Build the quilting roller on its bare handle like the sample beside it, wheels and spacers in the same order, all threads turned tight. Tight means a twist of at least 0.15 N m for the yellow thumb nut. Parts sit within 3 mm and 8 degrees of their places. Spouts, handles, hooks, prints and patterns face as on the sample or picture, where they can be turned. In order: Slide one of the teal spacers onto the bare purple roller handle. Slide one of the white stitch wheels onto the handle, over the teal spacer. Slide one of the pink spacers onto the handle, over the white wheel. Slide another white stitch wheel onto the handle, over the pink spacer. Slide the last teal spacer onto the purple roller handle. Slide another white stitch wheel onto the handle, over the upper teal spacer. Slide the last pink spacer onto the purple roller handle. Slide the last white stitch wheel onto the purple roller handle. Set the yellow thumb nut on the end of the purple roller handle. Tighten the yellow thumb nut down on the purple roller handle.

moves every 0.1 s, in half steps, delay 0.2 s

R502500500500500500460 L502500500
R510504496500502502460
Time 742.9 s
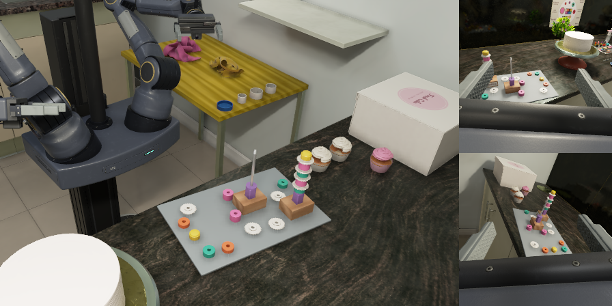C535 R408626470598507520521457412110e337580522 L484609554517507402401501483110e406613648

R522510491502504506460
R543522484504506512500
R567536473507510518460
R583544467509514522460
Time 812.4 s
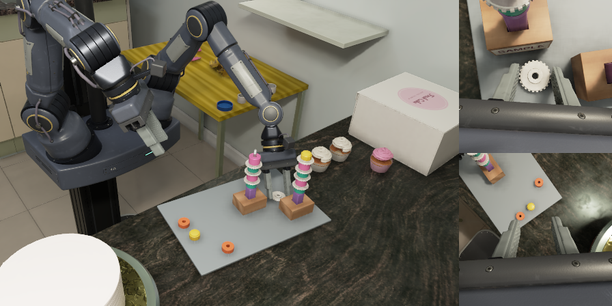C535 R471625433548588499499500400041e396575497 L545694478515585450404500470042e488594545

L500498502500500500490
L500490502500500500490
R498498502 L498476502
L496452502
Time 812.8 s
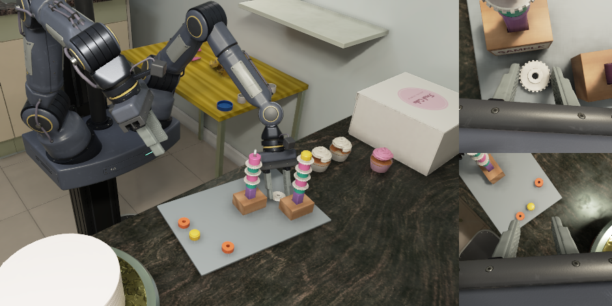C535 R471625433548588499499500400041e396575497 L545694478515585450404500470042e488594545

L494426502500502500500
L494406500500504500500
L490398500500506500500
L486394501500506500500
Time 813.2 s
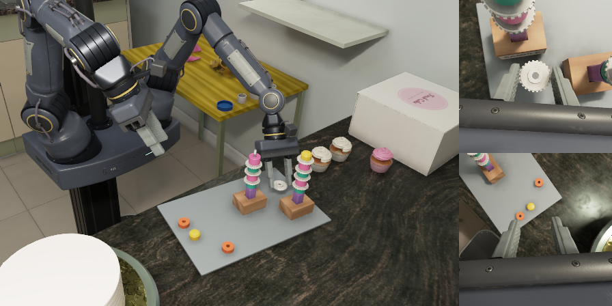C535 R471624433548588499499500400041e396575497 L544681478515585449404500471042e483590547

L480400499500508500500
L472402495500510500500
L462406489500512500500e469482515
L451418482500514500500
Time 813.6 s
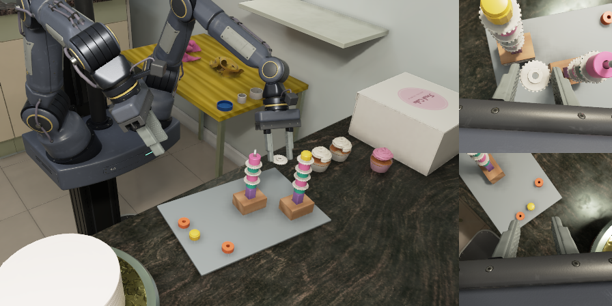C535 R471624433548588499499500400041e396575497 L541659478512585449403500477042e476583553

L447442476500516500500
L449468472500516500500
L451488472500514500500
L461506477500512500500
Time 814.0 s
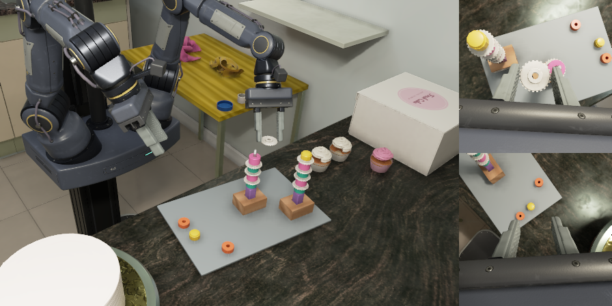C535 R471624433548588499499500400041e396575497 L531644473507585448401500487042e470580556

L475514487498510500500
L490514494
L496506500
hold
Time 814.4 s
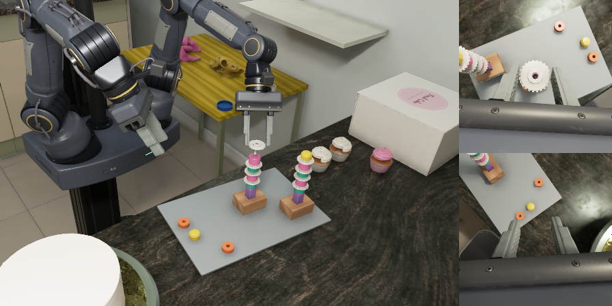C535 R471625433548588499499500400041e396575497 L524645469502585447400500496042e468580555

hold
hold
L500502502502500500500
L498506504504500500500
L498508504508500500500
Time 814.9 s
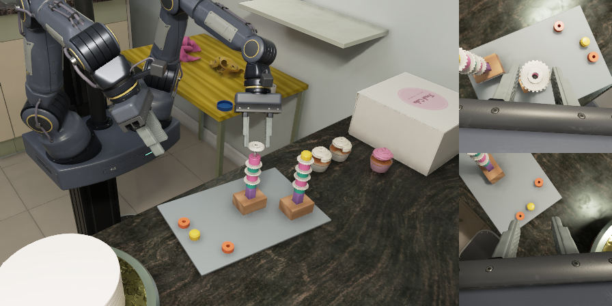C535 R471625433548588499499500400041e396575497 L524646469502585447400500496042e469580555

L498510502510500500500
L498510500510500500500
L498512500510500502500
L500510502
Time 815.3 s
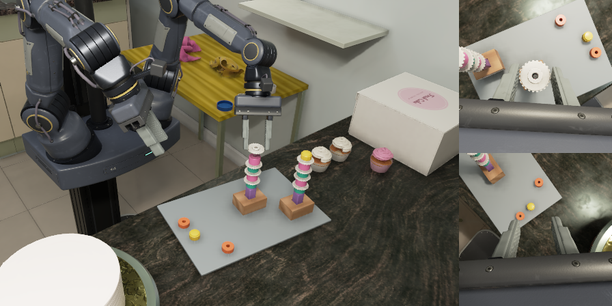C535 R471625433548588499499500400041e396575497 L524648469502588452400500496042e468581552

L500510502502500500500
L498508502496500500500
L498508504488500498500
L500506506486500499500
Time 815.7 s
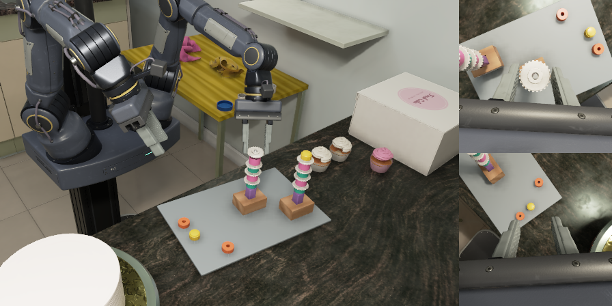C535 R471625433548588499499500400041e396575497 L524651469502590456400500496042e468582549

L498506504488500500500
hold
L498502502
hold
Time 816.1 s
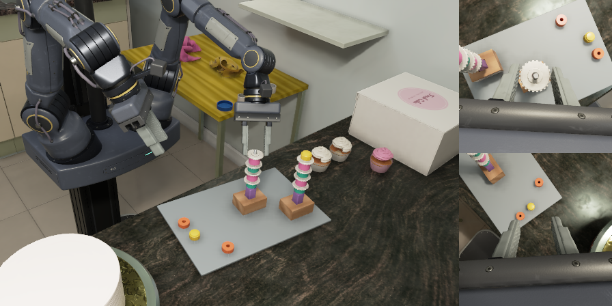C535 R471624433548588499499500400041e396575497 L524652469502585448400500496042e469581553

L498502502500500500500
hold
L498498502
hold
hold
hold
R498498502500500500513 L498498502500500500513
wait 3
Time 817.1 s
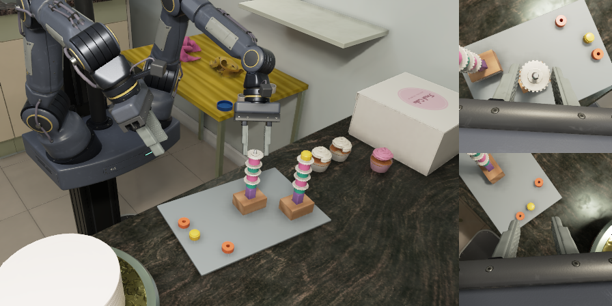C535 R471624433548588500499500400041e396575497 L524652469502585448400500496042e469580554

hold
hold
R494498500 L500500496
R480498491500504500500 L497504482504502500500
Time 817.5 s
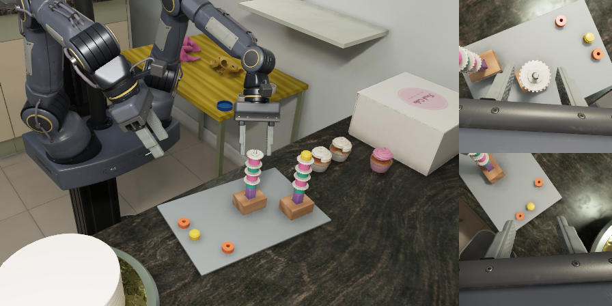C535 R471625433548588500499500400054e396575497 L524652469502585448400500496055e469580554

R463500477500510500500 L489512464510502500500
R445500462500516500500 L474524445518504497500
R436498456500516500500 L457536432524506499500
R449498466500514500500 L441550432526506499500
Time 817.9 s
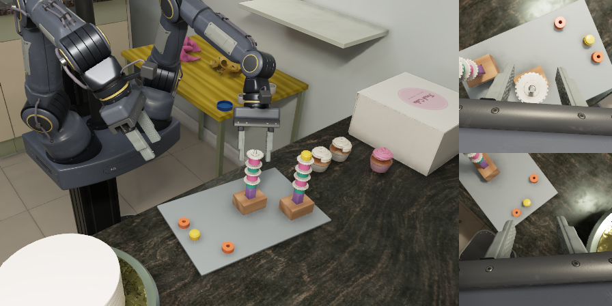C535 R466625430548588497494500400054e394575497 L522654463501588452400500497055e469583549

R469498481500508500500 L434558442526506499500
R486498495500504500500 L428560453526506499500
L424562459526506499500
L425564463526506499500
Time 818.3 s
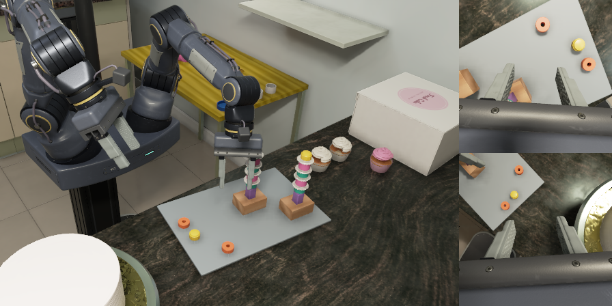C535 R456625423548588493486500401054e390574495 L510666449500596471400501502055e465594531

L429566469526506499500
L435568474524506499500
L451558484520504499500
L470542493514504501500
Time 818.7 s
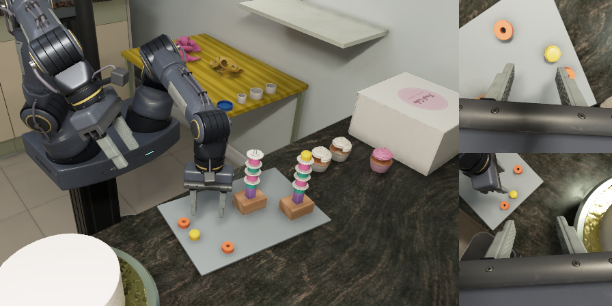C535 R456625423548588493485500401054e390574495 L494680441500600491400501506055e459610518

L486524499508502502500
L494512502
hold
hold
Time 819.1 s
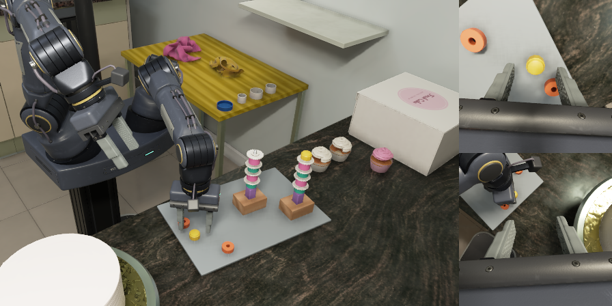C535 R456625423547588493485500401054e390574495 L488689439500600501400500508055e459622511

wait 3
R502498504 L502498504
R502498506
hold
hold
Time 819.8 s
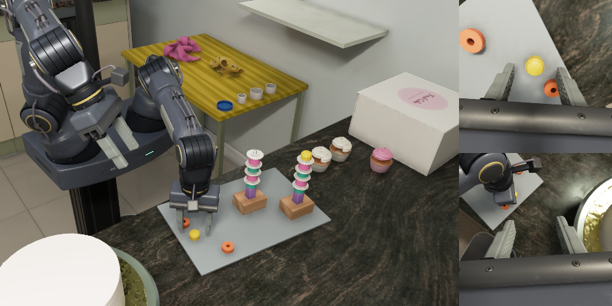C535 R456625423548588493485500401054e390574495 L488689439500600500400500508055e459622511

L500498504500500500484
L500502502
L500506502
L500510504
L500510504
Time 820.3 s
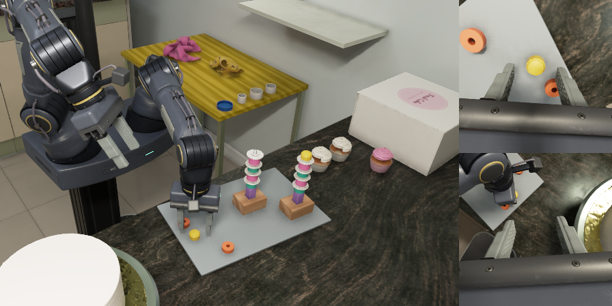C535 R456625423548588493485500401054e390574496 L488689439500600501400500508055e459622511

L498510502
L498510502
L500510504
L500508504
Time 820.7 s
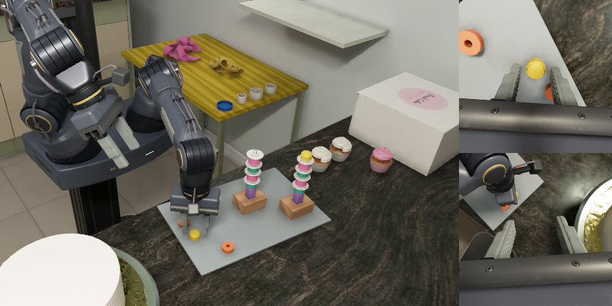C535 R456625423548588493485500401054e390574496 L488692439500600501400500508039e459623511

L500508504
hold
hold
L500498502
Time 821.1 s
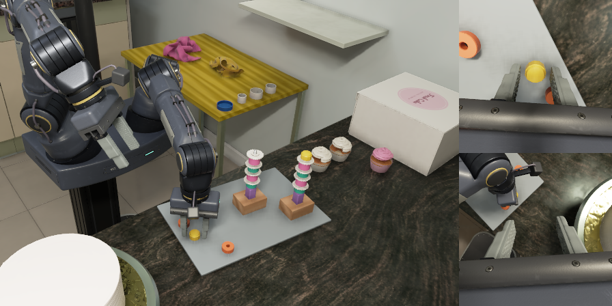C535 R456625423548588493485500401054e390574496 L488694439500600501400500508039e459623511

hold
L500500504498500500461
hold
hold
hold
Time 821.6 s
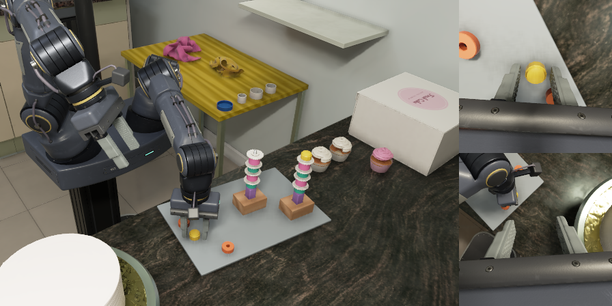C535 R456625423548588493485500401054e390574496 L488695439500600500400500508039e459623511

hold
hold
L500496504
L502482504
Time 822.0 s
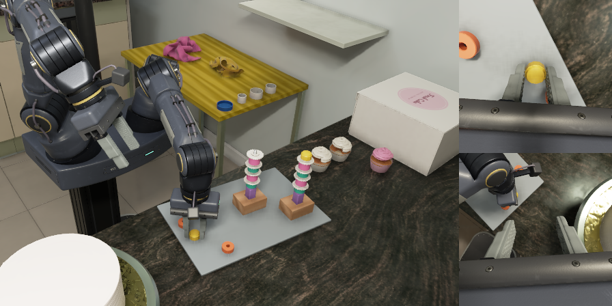C535 R456625423548588493485500401054e390574496 L488694439500600500400500508027e459623511

L502464506
L510438512
L521412519
L533402531
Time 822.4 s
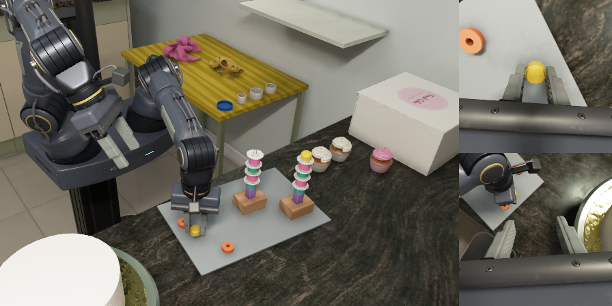C535 R456625423548588493485500401054e390574496 L489689439500600500400500508026e459621511

L542404540
L548410546
L554412550
L560420556
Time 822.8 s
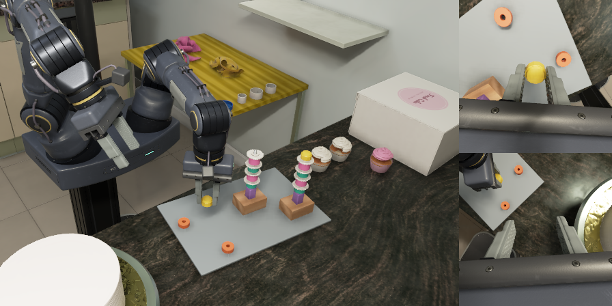C535 R456625423548588493486500401054e390574496 L496669446500600500400500508026e462612516

L562430558
L566436564e529478525
L571446565e529482525
L562462560e529482525
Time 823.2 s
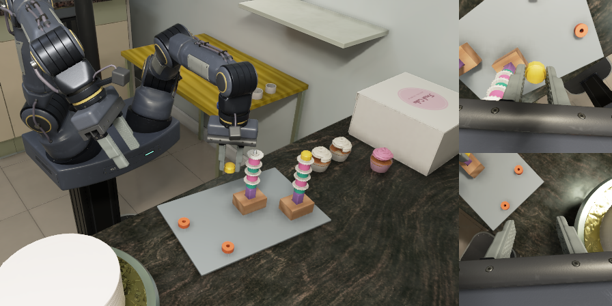C535 R456625423548588493485500401054e390574496 L510652457500600499400500508026e469604524

L554480554
L533498535
R498498502 L519508519
L506510510
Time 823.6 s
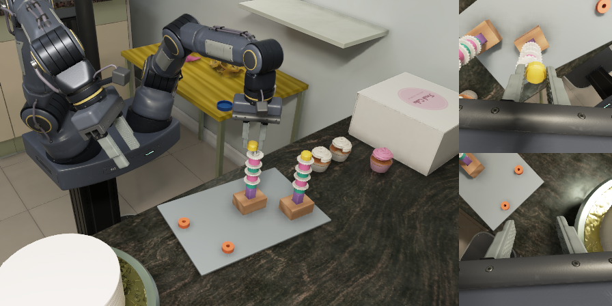C535 R457625423547588493485500401054e390574496 L522646469499600500400499508026e474599529

hold
hold
hold
hold
hold
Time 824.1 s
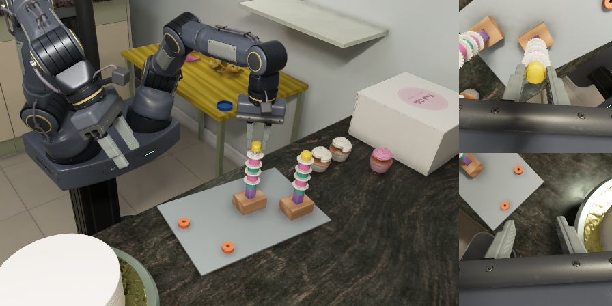C535 R456624423547588493485500401054e390574496 L524647471500600500400500508026e474598531

L498498502
hold
L498500502
L498500502
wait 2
L498500502
L498502502
L498504502
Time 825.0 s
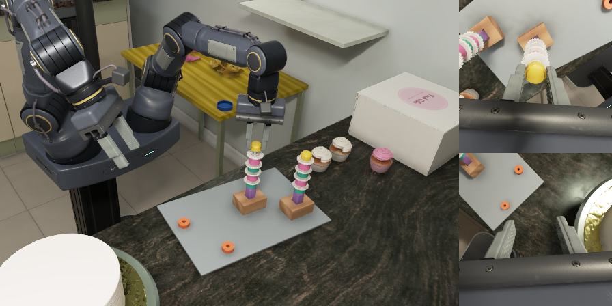C535 R456624423547588493485500401054e390574496 L524647470500600500400500508026e474599530

L498504504500504500500
L498504504500526500500
L500504502500550500500
L500506502500566500500
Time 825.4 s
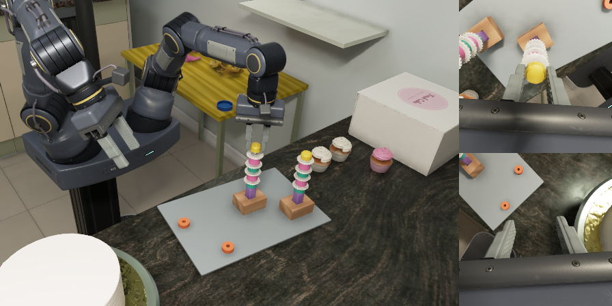C535 R456624423547588493485500401054e390574496 L523648470500600500400500510026e474598530

L500504504500576500500
L498504504500578500500
L498504502500576500500
L500504502500548500500
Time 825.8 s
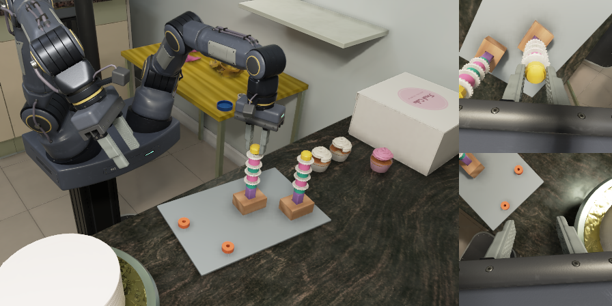C535 R456624423547588493485500401054e390574496 L523649470500600500415500553026e475598532

L500504502500518500500
hold
hold
L500504502500512500500
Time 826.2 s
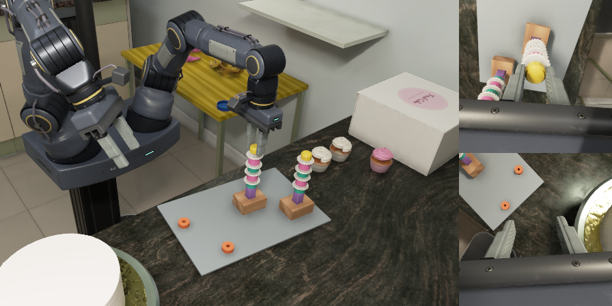C535 R456624423547588493485500401054e390574495 L523649470500600500440500580026e476597532

L500504502500538500500
L500504502500562500500
L498504502500580500500
L498502502500588500500
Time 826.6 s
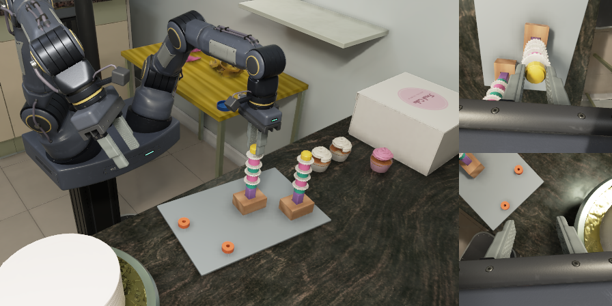C535 R456624423547588493485500401054e390574495 L523649470500600500452500588026e477598533

L500504502500594500500
L500504502500594500500
L500504502500594500500
L498504502500594500500
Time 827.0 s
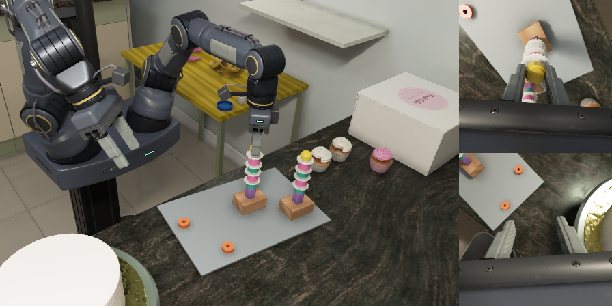C535 R456624423547588493485500401054e390574495 L523649470500600501514499599026e479597534

L500504502500592500500
L500504502500594502500
L500504502500594502500
L498504502500592500500
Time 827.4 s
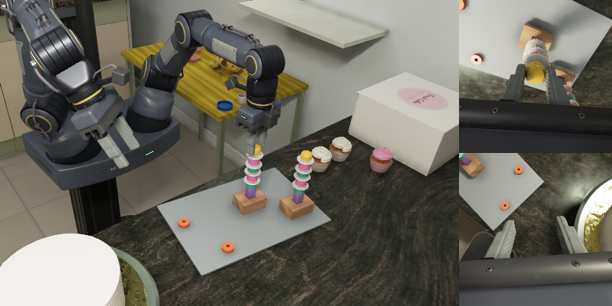C535 R456624423547588493485500401054e390574495 L523649470500600501575499566026e481597536

L498504504498592500500
L498504502500596500500
L500504502500594500500
L500504502500594502500
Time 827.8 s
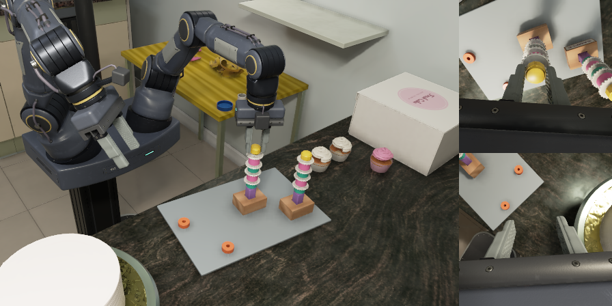C535 R456624423547588493485500401054e390574495 L523649470500600500600500502026e483597538

L500504502500592500500
L498504502500592500500
L498506502500594500500
L500504502500592500500
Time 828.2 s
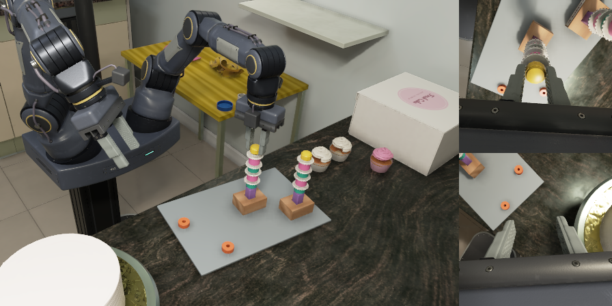C535 R456624423547588493485500401054e390574495 L524649470500600500577500437026e486597539

L500504502500592500500
L500504502500594500500
L500504502500596500500
L498506502500592500500
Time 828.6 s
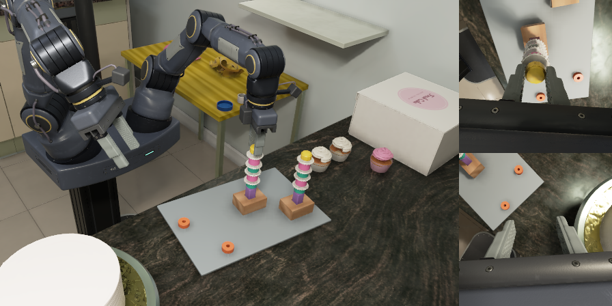C535 R456624423547588493485500401054e390574495 L523649470500600500519500402026e488598540

L500506502500592500500
L500504502500594500500
L500504502500586500500
L500504502500550500500
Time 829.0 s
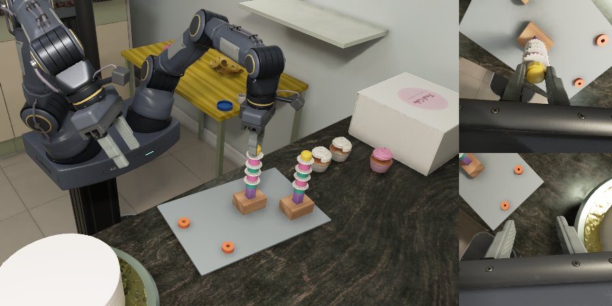C535 R456624423547588493485500401054e390574495 L523649470500600500451500413026e491598541

L500504502500516500500
hold
L498504502500500500500
L498504502500498500510
